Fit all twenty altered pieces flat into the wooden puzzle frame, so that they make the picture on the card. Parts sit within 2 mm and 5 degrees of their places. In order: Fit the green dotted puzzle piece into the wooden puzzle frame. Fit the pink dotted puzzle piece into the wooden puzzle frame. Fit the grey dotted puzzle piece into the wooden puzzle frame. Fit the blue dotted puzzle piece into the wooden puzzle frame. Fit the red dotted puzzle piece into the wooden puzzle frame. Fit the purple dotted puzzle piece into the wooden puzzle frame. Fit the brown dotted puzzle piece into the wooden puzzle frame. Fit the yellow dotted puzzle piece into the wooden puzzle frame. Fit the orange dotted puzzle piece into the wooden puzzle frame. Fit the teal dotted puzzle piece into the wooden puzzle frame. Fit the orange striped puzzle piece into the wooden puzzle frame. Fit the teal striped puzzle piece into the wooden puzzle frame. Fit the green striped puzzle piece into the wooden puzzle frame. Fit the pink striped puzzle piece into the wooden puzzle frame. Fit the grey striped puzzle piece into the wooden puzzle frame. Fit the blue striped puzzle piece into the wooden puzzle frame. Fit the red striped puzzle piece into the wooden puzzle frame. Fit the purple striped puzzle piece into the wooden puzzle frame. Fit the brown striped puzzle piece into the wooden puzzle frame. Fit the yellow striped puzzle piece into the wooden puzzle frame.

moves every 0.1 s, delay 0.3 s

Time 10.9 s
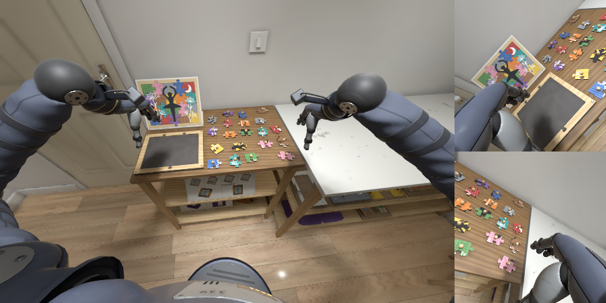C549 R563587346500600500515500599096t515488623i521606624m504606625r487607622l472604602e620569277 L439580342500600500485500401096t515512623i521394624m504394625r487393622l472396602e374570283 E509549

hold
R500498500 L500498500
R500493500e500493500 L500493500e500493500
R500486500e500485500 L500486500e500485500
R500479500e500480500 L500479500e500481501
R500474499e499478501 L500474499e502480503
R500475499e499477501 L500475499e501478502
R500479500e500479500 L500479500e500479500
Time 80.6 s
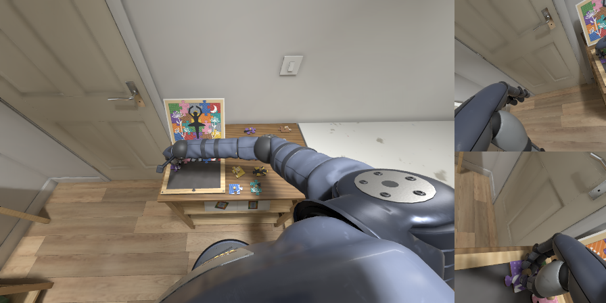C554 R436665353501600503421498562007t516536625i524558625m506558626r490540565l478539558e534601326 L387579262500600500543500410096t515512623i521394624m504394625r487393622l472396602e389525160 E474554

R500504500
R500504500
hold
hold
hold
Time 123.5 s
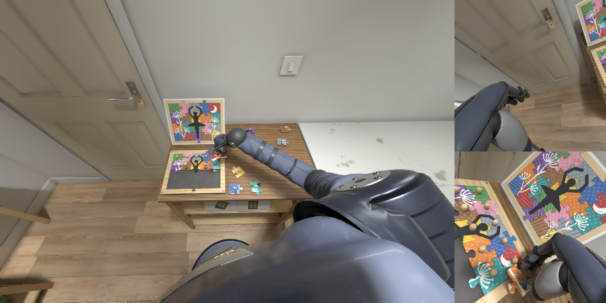C554 R490658362502600497439503579007t515535624i524556626m506558625r491540565l478539558e574618303 L387579262500600500543500410096t515512623i521394624m504394625r487393622l472396602e389525160 E474554

R447500480499460502500
R447501480498459502500
R447502480498460502500
R448503480498461502500
R452504481499463503500
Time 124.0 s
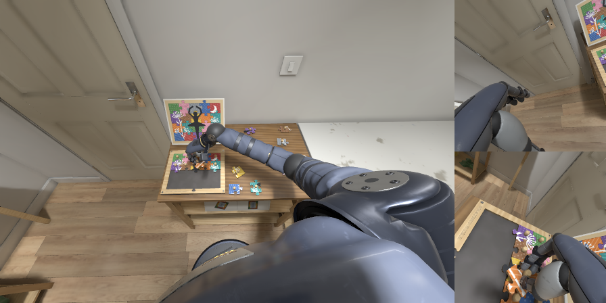C554 R461658351502600497401502515007t515535624i524556626m506558625r491540565l478539558e559613315 L387579262500600500543500410096t515512623i521394624m504394625r487393622l472396602e389525160 E474554

R464505485499472502500
R477507490500482501500i500499499
R489510496500491501500
R498511499
R501510501
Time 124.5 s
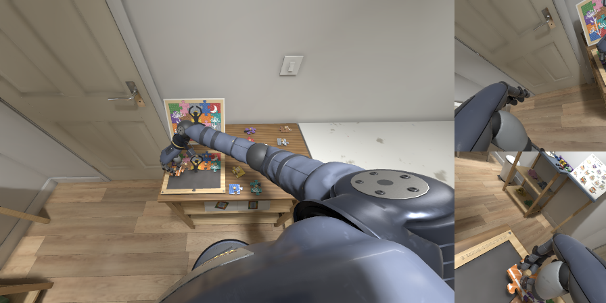C554 R438660341502600495411499454007t515535624i524556626m506558625r491540565l478539558e528605321 L387579262500600500543500410096t515512623i521394624m504394625r487393622l472396602e390525160 E474554

R500507500
hold
hold
hold
hold
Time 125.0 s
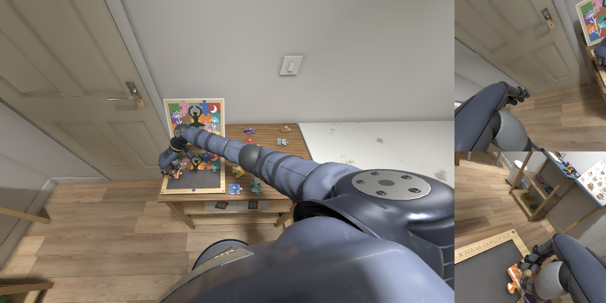C554 R436665340501600495414499450007t515535624i524556625m506558625r491540565l478539558e521604319 L387579262500600500543500410096t515512623i521394624m504394625r487393622l472396602e389525160 E474554

hold
hold
R501500500504500501500
R501500499507500501500
R501501498
R500502499
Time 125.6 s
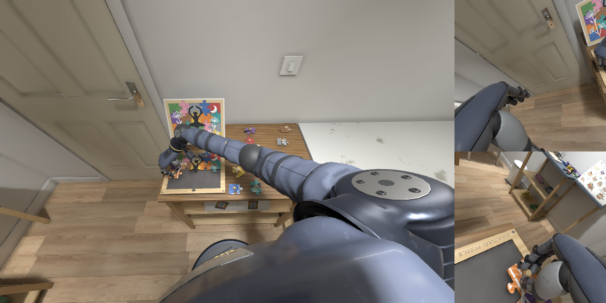C554 R436665340501600496414499450007t515535624i524556625m506558625r491540565l478539558e521604319 L387579262500600500543500410096t515512623i521394624m504394625r487393622l472396602e389525160 E474554

R500504500
R500505500
R500505500
R500503500
hold
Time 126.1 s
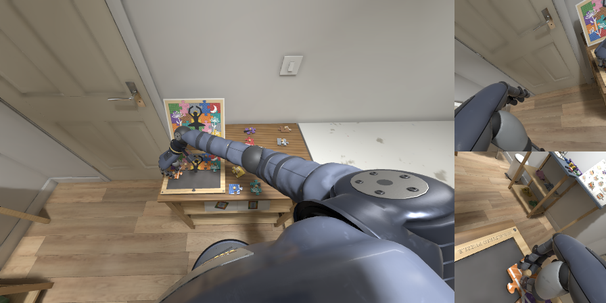C554 R436666340501600501414501450007t515535624i524556625m506558625r491540565l478539558e523606318 L387579262500600500543500410096t515512623i521394624m504394625r487393622l472396602e389525160 E474554

hold
Rt500501500
R500499499i500499500
Rt500499500i500501500m500501500
Rt500498500i500503500m500503500
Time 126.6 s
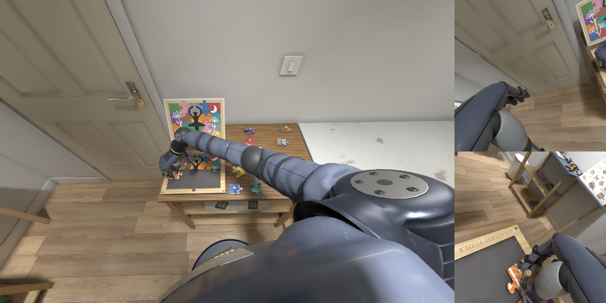C554 R436668340501600501414501450007t515535624i524556625m506558625r491540565l478539558e523606318 L387579262500600500543500410096t515512623i521394624m504394625r487393622l472396602e389525160 E474554

Rt500496500i500504500m500504500
R500498500t500495500i500505500m500505500
R500490501i500506500m500504500r500500501l500500501
R502482501i500505500m500503500
R509483499500504500500
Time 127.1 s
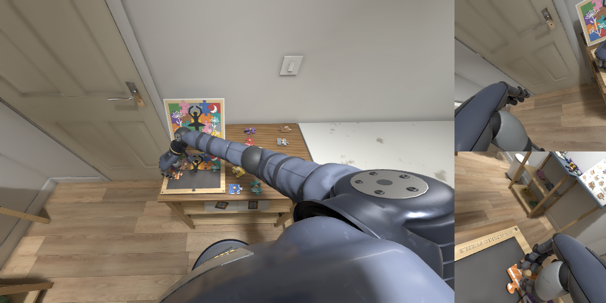C554 R436667340501600501414501450014t515532624i524559625m506561625r491540565l478539558e523606318 L387579262500600500543500410096t515512623i521394624m504394625r487393622l472396602e389525160 E474554

R519488497500509500500
R536490494500517500500
R550489492500524501500
R558491491500528501500
R560495491499529500500
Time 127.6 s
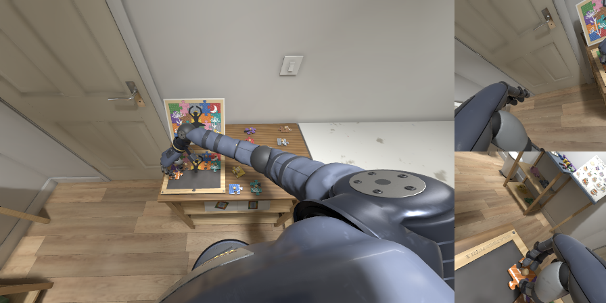C554 R442660339501600501409501458021t515529624i524565625m506565625r491540566l478539559e531607320 L387579262500600500543500410096t515512623i521394624m504394625r487393622l472396602e389525160 E474554

R559498490499529500500
R558500490500529500500
R559501491500528500500
R560502491499528500500
R560502491499529500500e551493459
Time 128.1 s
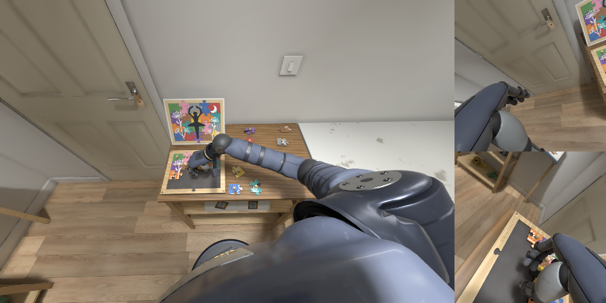C554 R473657334500600501400500509021t515529624i524565625m506565625r491540566l478539559e569614311 L387579262500600500543500410096t515512623i521394624m504394625r487393622l472396602e389525160 E474554

R559503491500529500500
R559504491500529499500
R559506491500529499500
R558511491500529499500
R555514491500527499500
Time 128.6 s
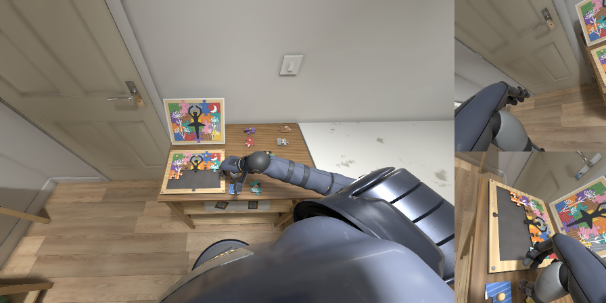C554 R505657329499600500419499559021t515529624i524565625m506565625r491540566l478539559e598610290 L387579262500600500543500410096t515512623i521394624m504394625r487393622l472396602e389525160 E474554

R542513493500520499500
R528511496500513499500
R514508499500507499500
hold
hold
